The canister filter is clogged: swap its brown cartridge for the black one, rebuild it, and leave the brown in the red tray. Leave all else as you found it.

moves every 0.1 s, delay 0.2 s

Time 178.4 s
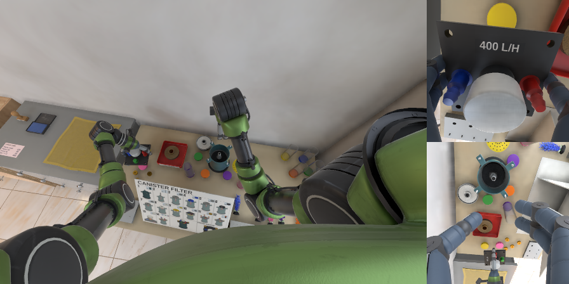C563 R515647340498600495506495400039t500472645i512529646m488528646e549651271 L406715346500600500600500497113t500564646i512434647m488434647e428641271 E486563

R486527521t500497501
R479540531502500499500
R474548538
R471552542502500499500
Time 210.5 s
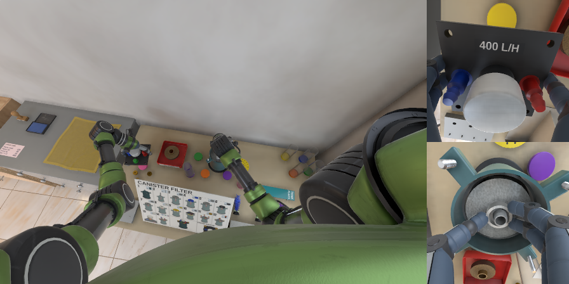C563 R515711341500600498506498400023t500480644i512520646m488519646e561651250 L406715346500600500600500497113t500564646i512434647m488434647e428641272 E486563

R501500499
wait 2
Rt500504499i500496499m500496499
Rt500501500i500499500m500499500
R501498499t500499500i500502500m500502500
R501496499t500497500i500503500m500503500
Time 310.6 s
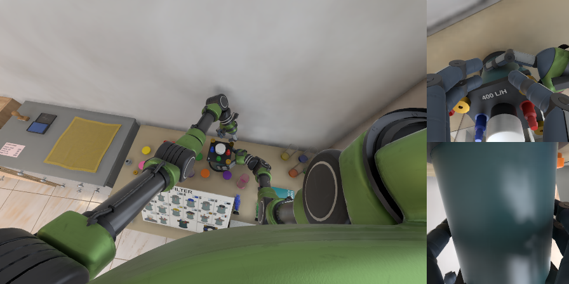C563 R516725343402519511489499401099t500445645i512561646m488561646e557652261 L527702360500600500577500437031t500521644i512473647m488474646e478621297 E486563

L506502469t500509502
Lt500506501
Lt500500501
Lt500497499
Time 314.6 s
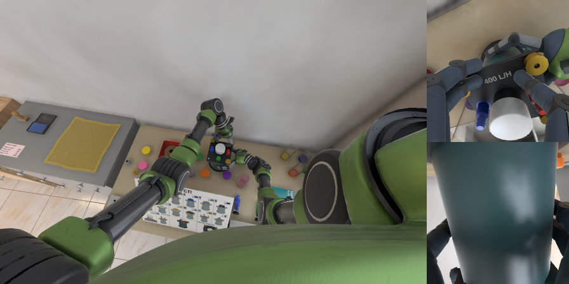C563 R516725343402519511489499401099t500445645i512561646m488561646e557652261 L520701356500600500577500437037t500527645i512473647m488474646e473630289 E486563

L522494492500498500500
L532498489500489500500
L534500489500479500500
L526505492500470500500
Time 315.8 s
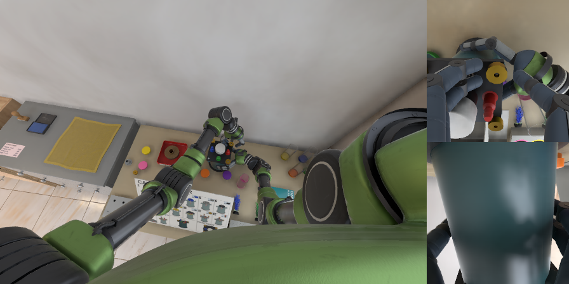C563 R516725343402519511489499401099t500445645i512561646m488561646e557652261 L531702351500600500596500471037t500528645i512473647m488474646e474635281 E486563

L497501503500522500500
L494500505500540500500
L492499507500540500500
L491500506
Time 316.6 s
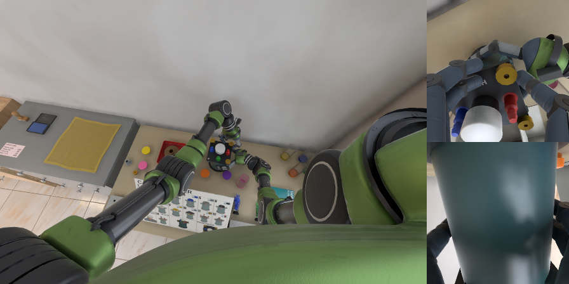C563 R516725343402519511489499401099t500445645i512561646m488561646e556652261 L527702353500600500578500437041t500532646i512474646m488474646e476629288 E486563

L480501508t500494499
L485500514
L491497512t500495499
L495494508t500498500
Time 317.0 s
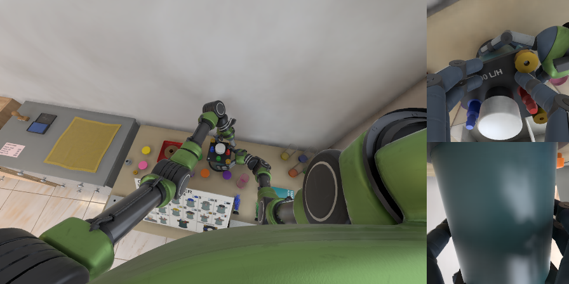C563 R516725343402519511489499401099t500445645i512561646m488561646e557652262 L521702353500600500578500437038t500529645i512474646m488474646e473631287 E486563

L498490503
L500488500t500502500
L511490496t500502500
L522494492500499500500
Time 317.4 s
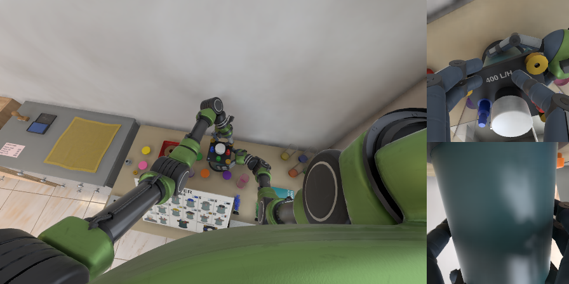C563 R516725343402519511489499401099t500445645i512561646m488561646e557652261 L520700356500600500578500437036t500526645i512474646m488474646e472630289 E486563

L532498489500490500500
L535500489500479500500
L526505492500470500500
L515509495500468499500
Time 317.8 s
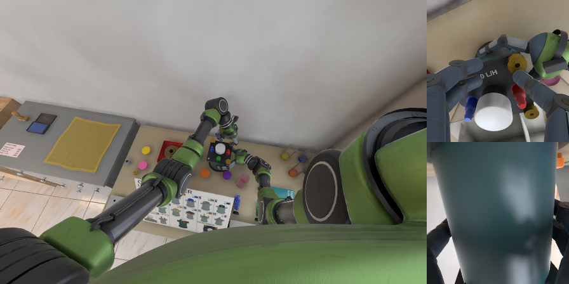C563 R516725343402519511489499401099t500445645i512561646m488561646e557652261 L526698353500600500581500441037t500528645i512474646m488474646e474630288 E486563

L505512498500476499500
L502511500
L500509501
L500505501
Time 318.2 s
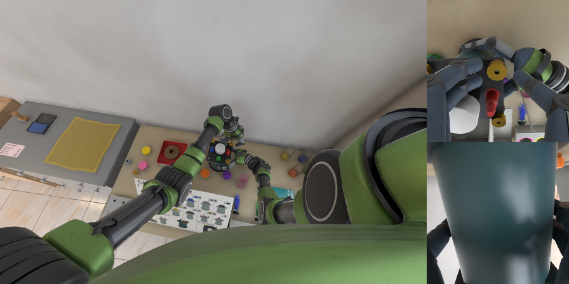C563 R516725343402519511489499401099t500445645i512561646m488561646e557652262 L531701351500600500595500468037t500528645i512474646m488474646e475634282 E486563

hold
hold
hold
Lt500497500i500504500m500503500
Lt500489500i500512500m500511500
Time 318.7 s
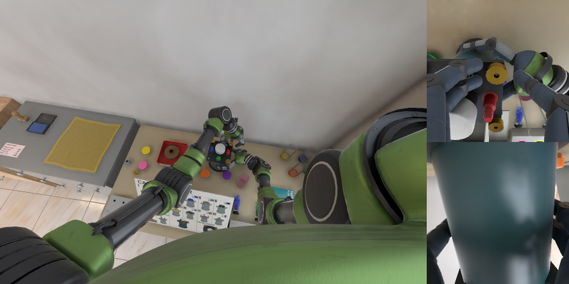C563 R516725343402519511489499401099t500445645i512561646m488561646e557652261 L531702351500600500596500470037t500528645i512474646m488474646e474635282 E486563

hold
Li500507500m500507500
Lt500498499i500502499m500501499
Lt500494497i500506497m500503498
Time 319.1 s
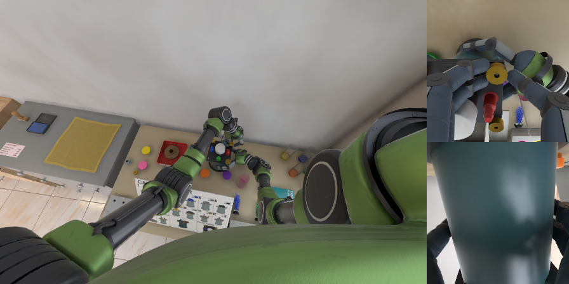C563 R516725343402519511489499401099t500445645i512561646m488561646e557652261 L531702351500600500596500470020t500519645i512482647m488482646e474635282 E486563

L500500500500501500500t500493497m500504498
L500500501500507500500t500497499i500503499m500501500
L500500501500513500500t500496499i500504499m500502500
L500500501499519500500t500495498i500506498
L500500501499521500500t500494498m500503499
L500500500500523500500t500493498i500507498m500504499
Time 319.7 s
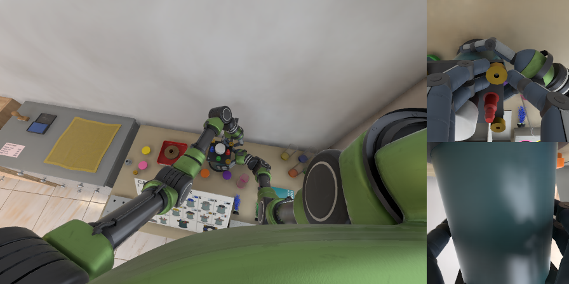C563 R516725343402519511489499401099t500445645i512561646m488561646e557652261 L531702351500600500594500465018t500518645i512482646m488483646e475634282 E486563

L500499500500523500500
L500499500500523500500
L500500500500523500500m500504499
L500500501500523500500
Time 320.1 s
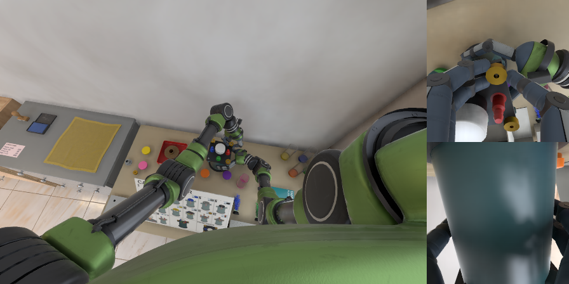C563 R516725343402519511489499401099t500445645i512561646m488561646e557652261 L531702351500600500583500444017t500518644i512482646m488484646e477630287 E486563

L500500500500523500500
L500499500499522500500
L500500500499522500500i500508498m500505498
L500500500499522500500
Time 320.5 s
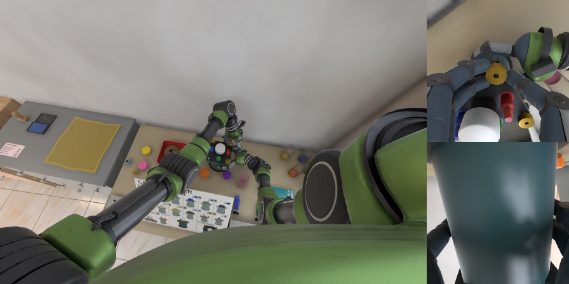C563 R516725343402519511489499401099t500445645i512561646m488561646e557652261 L531702351500600500566500425017t500517644i512482646m488484646e480625291 E486563

L500500500500522500500
L500499500500516500500t500492497i500509497m500506498
Lt500491497i500510497m500507498
Lt500490496i500510496
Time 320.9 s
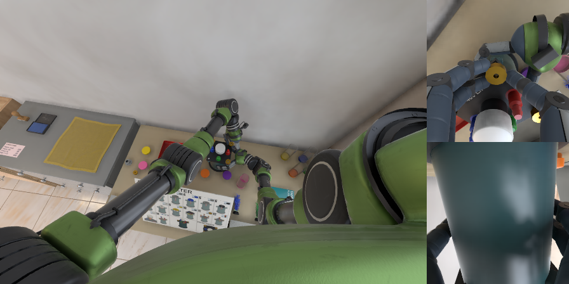C563 R516725343402519511489499401099t500445645i512561646m488561646e557652261 L531702351500600500544500410017t500517645i512482647m488484646e484618296 E486563

Lm500508497
hold
hold
Lt500495499i500505499m500504499
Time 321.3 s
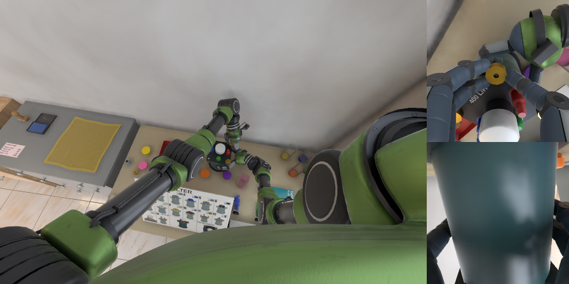C563 R516725343402519511489499401099t500445645i512561646m488561646e557652261 L531702351500600500539500408016t500517644i512483646m488484646e484617297 E486563

Lt500500501i500500501m500500501
Lt500502500i500499500m500498500
L500500500500498500500t500503499i500498499m500497499
L500501501500484500500t500503499i500496499m500496499
L500501501500469500500t500503500
L500501501500456500500
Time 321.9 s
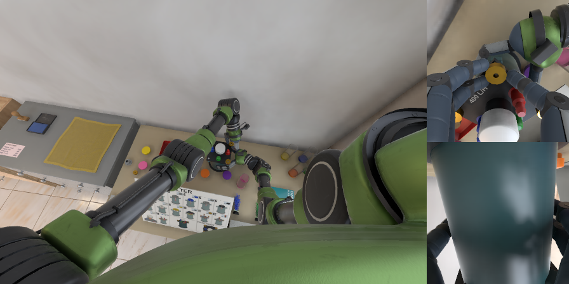C563 R516725343402519511489499401099t500445645i512561646m488561646e557652261 L531702351500600500540500409022t500520644i512480646m488481646e484618296 E486563

L500501500500450500500t500503501i500498501m500498501
L500500500500447500500i500498500m500498501
L500500500500449499500t500503501i500499500m500498501
L500500500500463499500
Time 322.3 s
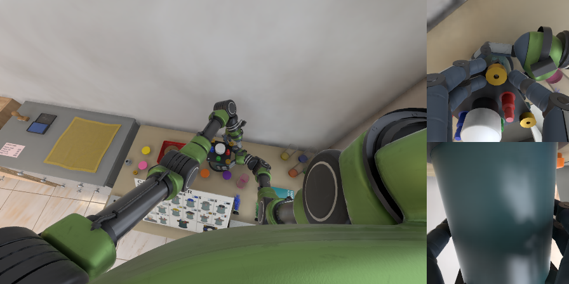C563 R516725343402519511489499401099t500445645i512561646m488561646e557652261 L531702352499600500571501430027t500522645i512477646m488479646e479626290 E486563

L500500500500479499500m500499500
Lm500499500
hold
hold
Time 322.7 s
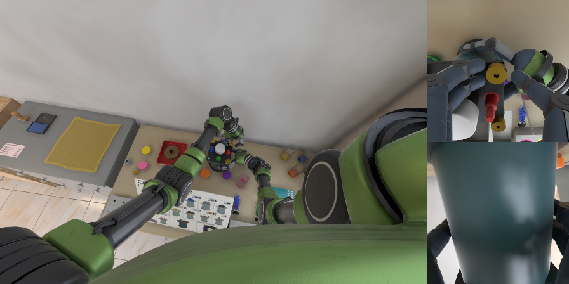C563 R516725343402519511489499401099t500445645i512561646m488561646e557652262 L531702352500600500595500468031t500525646i512476646m488477647e475634282 E486563

hold
Lt500491500i500508500m500508500
Lt500497500i500501500m500501500
Lt500493498i500505499m500505499
Lt500494500i500505500m500505500
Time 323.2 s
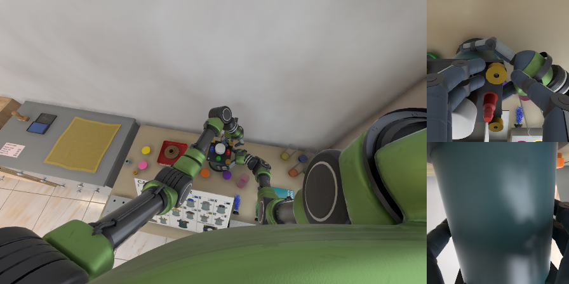C563 R516725343402519511489499401099t500445645i512561646m488561646e557652261 L531702352500600500596500470025t500521646i512479647m488479647e474634282 E486563

Lt500495500i500504500m500505500
Lt500501500i500499500m500504500
Lt500497498i500502499m500501499
Lt500491497i500506498m500505498
